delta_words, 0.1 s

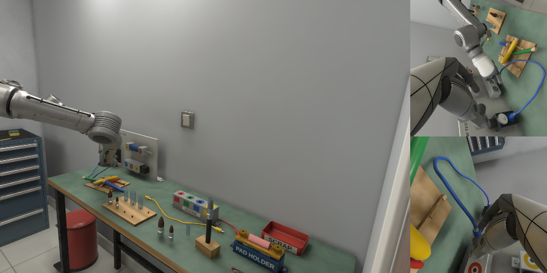R -477 496 1322, 41 74 53, -79 -1 62, 3, tips 17 37 123, 19 62 123, 7 49 67, -11 47 60. L -661 323 1335, 37 77 52, -82 0 58, 13, tips 16 -29 122, 18 -71 123, 7 -47 80, -10 -44 71. Base. Camera 567, 1 22 98, 100 -6 0

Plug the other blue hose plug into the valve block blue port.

R right 3 down 7 away 16 tipaway 1 tipright 1 close 3t501515494i502488495m500500499r500500500 L right 0 open 1t500500500i500500500m500499500r500500499 B500500500
